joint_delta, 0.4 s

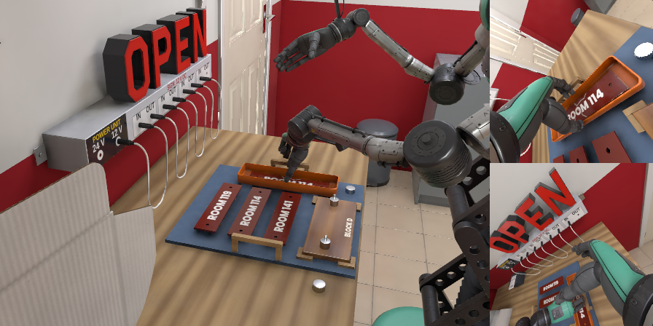R joints 19 23 1 110 48 -69 71, 557 -176 318, 29 87 -39, 86 -42 -31, 96, tips 15 -12 123, 21 106 124, 4 106 125, -13 107 122, -28 104 102. L joints 44 19 -58 71 69 -50 -64, 521 -15 54, 29 -2 -96, 1 100 -2, 59, tips 15 -9 125, 24 -84 125, 6 -84 125, -10 -40 63, -22 -39 57. Torso joints 365. Base. Camera 361 1083 633, 23 -86 -45, -96 -26 2

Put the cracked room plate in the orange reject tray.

R500500500501499500501500 L501535513569443489636502t500501500i500499500m500497500r500500502l500500502 B500500500
